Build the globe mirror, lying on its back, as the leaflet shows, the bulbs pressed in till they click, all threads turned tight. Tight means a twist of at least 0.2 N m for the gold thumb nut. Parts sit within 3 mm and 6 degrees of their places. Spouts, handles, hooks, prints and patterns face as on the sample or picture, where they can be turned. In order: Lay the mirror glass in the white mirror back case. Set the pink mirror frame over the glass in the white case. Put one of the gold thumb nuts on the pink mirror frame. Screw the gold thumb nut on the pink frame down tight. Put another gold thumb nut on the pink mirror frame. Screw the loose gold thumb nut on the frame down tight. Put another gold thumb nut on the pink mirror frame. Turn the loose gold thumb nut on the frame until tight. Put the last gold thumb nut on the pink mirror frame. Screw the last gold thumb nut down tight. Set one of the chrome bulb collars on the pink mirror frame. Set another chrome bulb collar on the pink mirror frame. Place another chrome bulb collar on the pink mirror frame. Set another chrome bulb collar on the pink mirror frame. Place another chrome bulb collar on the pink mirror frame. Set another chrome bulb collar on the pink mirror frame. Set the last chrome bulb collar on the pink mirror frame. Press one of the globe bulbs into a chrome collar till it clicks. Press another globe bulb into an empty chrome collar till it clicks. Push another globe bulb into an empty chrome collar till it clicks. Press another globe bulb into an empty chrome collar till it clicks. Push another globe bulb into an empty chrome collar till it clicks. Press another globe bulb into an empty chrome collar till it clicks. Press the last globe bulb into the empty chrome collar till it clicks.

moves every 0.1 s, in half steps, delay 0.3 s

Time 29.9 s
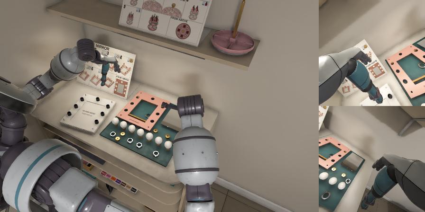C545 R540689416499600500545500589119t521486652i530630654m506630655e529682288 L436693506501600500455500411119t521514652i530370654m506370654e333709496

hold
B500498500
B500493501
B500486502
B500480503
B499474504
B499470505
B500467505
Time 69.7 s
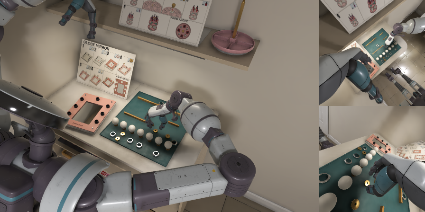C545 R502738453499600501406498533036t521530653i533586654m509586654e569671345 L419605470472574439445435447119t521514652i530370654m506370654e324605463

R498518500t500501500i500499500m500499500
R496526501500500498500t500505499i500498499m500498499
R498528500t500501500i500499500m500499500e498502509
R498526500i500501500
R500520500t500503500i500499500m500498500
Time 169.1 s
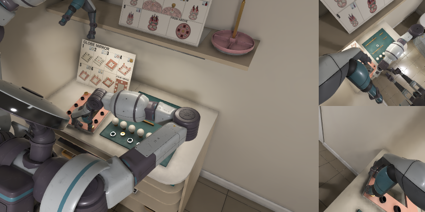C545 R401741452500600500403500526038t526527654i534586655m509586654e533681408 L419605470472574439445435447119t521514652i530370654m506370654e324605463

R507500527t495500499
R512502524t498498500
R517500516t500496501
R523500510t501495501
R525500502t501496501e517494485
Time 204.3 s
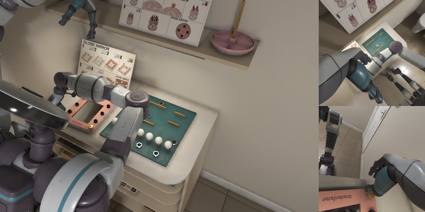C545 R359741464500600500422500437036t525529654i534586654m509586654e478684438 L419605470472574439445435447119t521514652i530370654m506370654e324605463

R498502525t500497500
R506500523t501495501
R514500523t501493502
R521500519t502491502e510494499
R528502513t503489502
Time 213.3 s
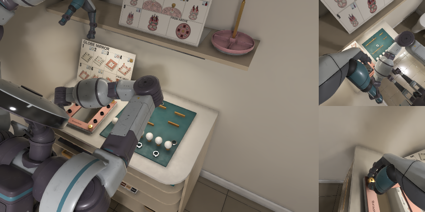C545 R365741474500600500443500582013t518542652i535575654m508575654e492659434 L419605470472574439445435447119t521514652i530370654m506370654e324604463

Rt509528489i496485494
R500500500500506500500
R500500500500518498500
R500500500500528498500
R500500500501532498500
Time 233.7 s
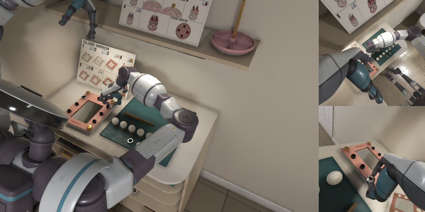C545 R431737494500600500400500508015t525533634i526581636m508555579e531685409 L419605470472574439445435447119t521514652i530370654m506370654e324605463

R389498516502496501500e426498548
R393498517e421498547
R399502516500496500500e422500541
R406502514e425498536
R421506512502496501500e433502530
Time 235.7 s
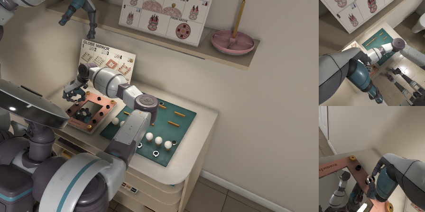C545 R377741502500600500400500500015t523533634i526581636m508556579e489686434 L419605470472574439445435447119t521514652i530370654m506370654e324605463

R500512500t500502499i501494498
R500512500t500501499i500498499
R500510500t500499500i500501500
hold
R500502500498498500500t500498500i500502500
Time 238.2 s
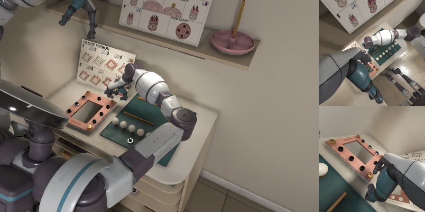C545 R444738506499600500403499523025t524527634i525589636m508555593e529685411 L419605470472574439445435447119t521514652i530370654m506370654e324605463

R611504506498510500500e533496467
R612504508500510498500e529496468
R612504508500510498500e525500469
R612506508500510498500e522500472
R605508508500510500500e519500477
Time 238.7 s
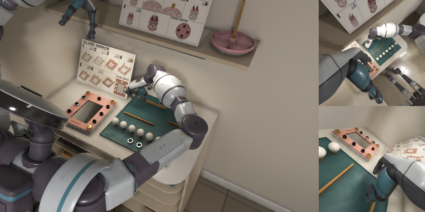C545 R474738508499600500405499532025t524527634i525589636m508555593e540685401 L419605470472574439445435447119t521514652i530370654m506370654e324605463

R595508507500510500500e515500480
R582510506500510498500e512498482
R566510506501510498500
R542514504501508498500
R525516502500506498500
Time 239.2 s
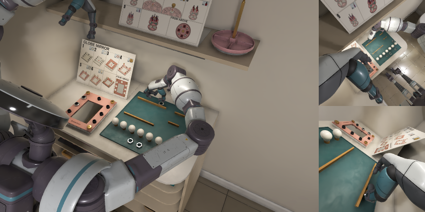C545 R503740510499600499409499541025t524527634i525589636m508555593e545685394 L419605470472574439445435447119t521514652i530370654m506370654e324605463

hold
R502504500500502500500
R500500500
hold
R500500500
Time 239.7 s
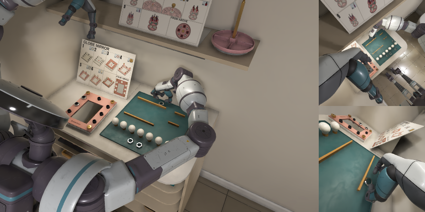C545 R511743510500600500411500545025t524527634i525589636m508555593e547686392 L419605470472574439445435447119t521514652i530370654m506370654e324605463

R498508500
R498516500
R499522502
R500524502
R500522500
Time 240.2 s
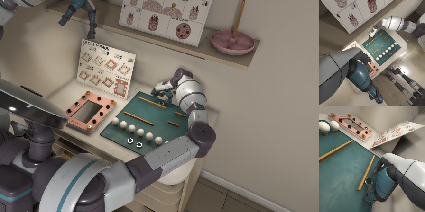C545 R511744510500600500411500546025t524527634i525589636m508555593e547687392 L419605470472574439445435447119t521514652i530370654m506370654e324605463

R500518500t500502500i500498500
R500512500t500506500i501494500
R500508500t500509500i501491500
Rt500510500i501490500
Rt500508500i501494500
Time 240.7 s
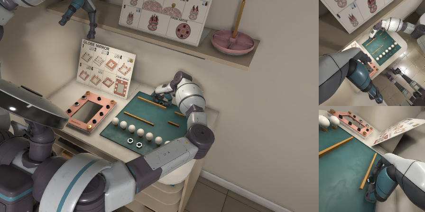C545 R511750511500600500411500546023t524528634i525588636m508555593e546690392 L419605470472574439445435447119t521514652i530370654m506370654e324605463

Rt500496499i500498499
Rt501498497i501496497m500500498
Rt501500497i501495497m500499496
Ri501496498
Rt500503499m500500496
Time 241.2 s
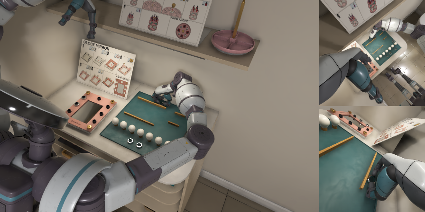C545 R511750511500600500411500546015t524533634i526581636m508555593e546690392 L419605470472574439445435447119t521514652i530370654m506370654e324605463

Rt499501499i500497499m500500496
R500498500m500500496
R500492500m500500497
R498482500m500501498
R494470500500498500500e504478499
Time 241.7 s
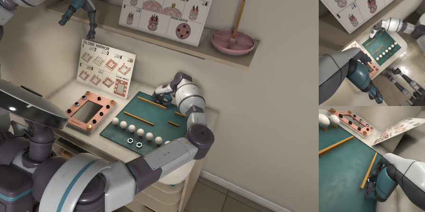C545 R511750511500600500411500546015t525532633i526580635m508554586e546690392 L419605470472574439445435447119t521514652i530370654m506370654e324605463

R484462496500496500500
R459466492500494500500
R431474487
R409484484500496500500
R402488482500494500500e496492507
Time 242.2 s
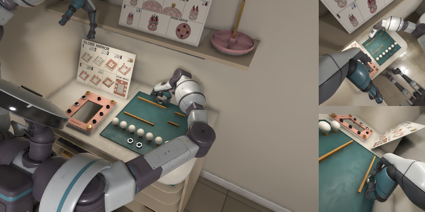C545 R508744510500600500410500544015t524532633i526580635m508555584e546687392 L419605470472574439445435447119t521514652i530370654m506370654e324605463

R396490481500494500500t500502500i501496499e493492512
R397490483500496500500t500501500e489494515
R396494481498496500500t500502499m500500499e486498518
R397492483500494502500m500500498e483498521
R396494481500494502500t499501499i500497499e481498523
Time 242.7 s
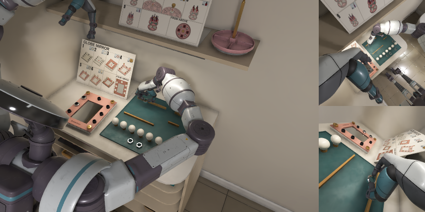C545 R483740506501600500408501540015t524532633i526580635m508555584e546685393 L419605470472574439445435447119t521514652i530370654m506370654e324605463

R396494481500496502500m501500500e478498526
R398496481500496500500m500500501e475498529
R396494481500494500500t500502499i501496499e471496532
R396496481e468496535
R396496481499496502500e466496536
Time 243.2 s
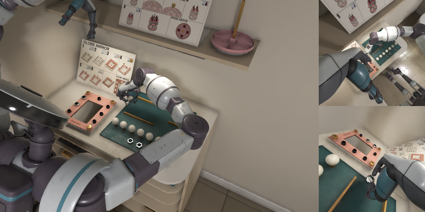C545 R455738501501600500407501536014t524532633i526579635m509555582e541684400 L419605470472574439445435447119t521514652i530370654m506370654e324605463

R397496483500494502500e461496539
R397496483500494502500e457498540
R396496481500494500500e453496541
R398498481e452496539
R396498481500496502500e448496540
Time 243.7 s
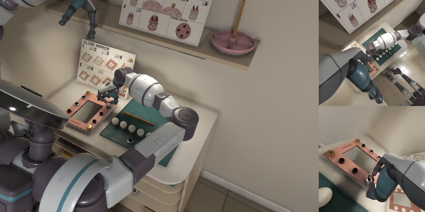C545 R426737496500600500405500531014t524533633i526580636m509555583e531682410 L419605470472574439445435447119t521514652i530370654m506370654e324605463

R396498481500494502500
R396498481
R398500483500496500500
R403502484500494500500e435494537
R411504484502494501500e440494532
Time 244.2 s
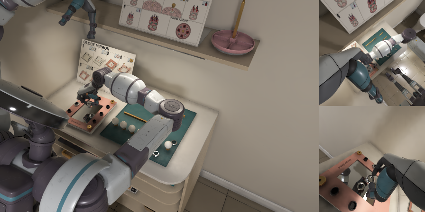C545 R398736492500600500404500527014t524533633i526580636m509555583e517681421 L419605470472574439445435447119t521514652i530370654m506370654e324605463

R426506486502496501500m500500501e452502523
R441510488500496502500t500502499i500495498m501500500e457508519
R459512494500496502500t500501499i500496498
R476512496
R491508498500498500500m499500500
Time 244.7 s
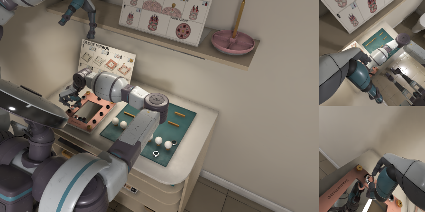C545 R374737487501600500403501523014t524533633i526580636m509555583e501681430 L419605470472574439445435447119t521514652i530370654m506370654e324605463

Rm499500501
R500500500
hold
hold
R499504504
R498508507
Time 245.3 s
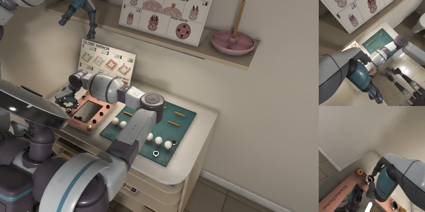C545 R370739487500600500402500521014t524533633i526579636m508555584e496682432 L419605470472574439445435447119t521514652i530370654m506370654e324605463

R498510507500500502500
R499512502
R500514500
R500516500
R500516500
R500514500t500501500
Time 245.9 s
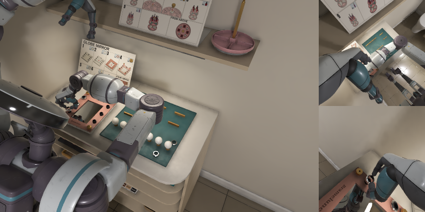C545 R369741488499600500402499521014t524533633i526579636m508555584e495684432 L419605470472574439445435447119t521514652i530370654m506370654e324605463

R500512500i500499500
R498508500t500499500i500501500
hold
R500502498t500499499i500502500
Rt500499499
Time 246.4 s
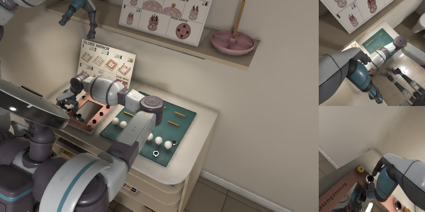C545 R370745488499600500402499521014t524533634i526579636m508555584e495686432 L419605470472574439445435447119t521514652i530370654m506370654e324605463

R500498500t500497500i499504500
R500486500t500493500i499509499m500500504
R504476499t500495500m500499506e502480501
R520472489t500498500m500500506
R542474477t500501500m500500505
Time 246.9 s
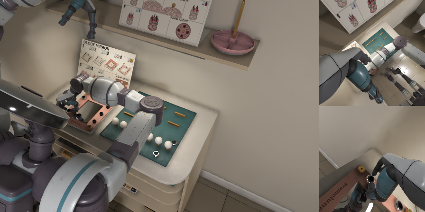C545 R370746488499600500402499521018t524530633i526582636m508555584e495687432 L419605470472574439445435447119t521514652i530370654m506370654e324605463

R566480467
R580486459e581488461
R589492452e587488453
R594494449e591494444
R596496448498500499500e589500438
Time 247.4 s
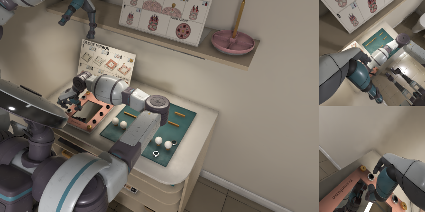C545 R378739483500600501402499521025t524526633i525590635m508554592e504683428 L419605470472574439445435447119t521514652i530370654m506370654e324605463

R596498448e584500435
R594500449e580498432
R597500450e578498426
R596500448e575500421
R596500448e573500415
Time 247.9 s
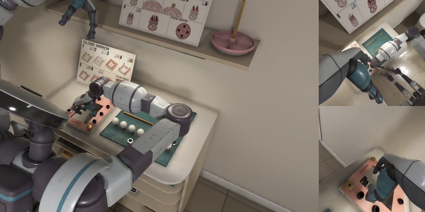C545 R403738470500600501402499521025t524527633i525590635m508554592e528681413 L419605470472574439445435447119t521514652i530370654m506370654e324605463

R594500449e568500412
R594502449e563500409
R597504450e558498406
R597504450e555498401
R596502448e548498399
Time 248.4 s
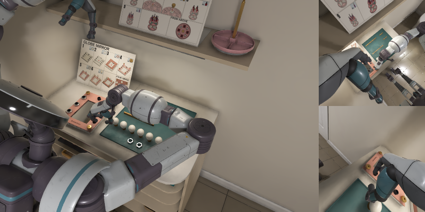C545 R428737456499600501402499521025t524527633i525590635m508554592e548681391 L419605470472574439445435447119t521514652i530370654m506370654e324605463

R596502448e545492395
R596504448
R594504449
R595504451
R597504450e521486397
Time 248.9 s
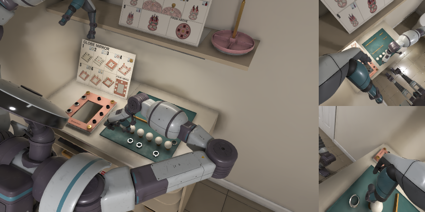C545 R454738442499600501402499521025t524527633i525590635m508554592e563681363 L419605470472574439445435447119t521514652i530370654m506370654e324605463

R597506450
R595506451
R589508452
R582508456
R569510464e499486438
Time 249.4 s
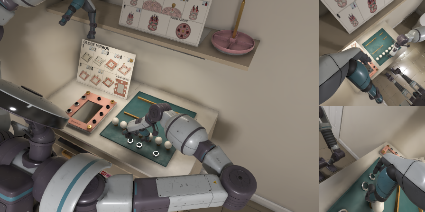C545 R480739428499600501402499521025t524527633i525590635m508554592e570679334 L419605470472574439445435447119t521514652i530370654m506370654e324605463

R557512473
R539514482
R522516488
R509508496
R504502499
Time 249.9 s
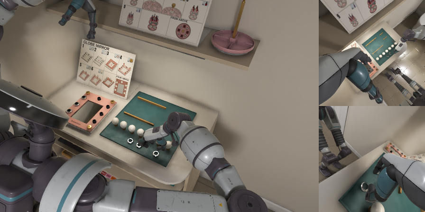C545 R500741417499600501402499521025t524527633i525590635m508554592e570676313 L419605470472574439445435447119t521514652i530370654m506370654e324605463

hold
hold
R499508502
R499516504
R499522504
R499524504
